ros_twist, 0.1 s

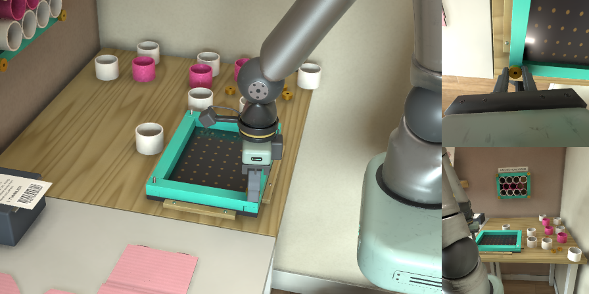R 340 119 55, 0 0 -100, 19 -98 0, 25. Camera 203 1015 747, 18 -81 -55, -97 -23 3

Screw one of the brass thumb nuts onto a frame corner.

twist: {linear: {x: 0.000, y: 0.000, z: 0.000}, angular: {x: 0.00, y: 0.00, z: 0.00}}
gripper: {position: 0.019}
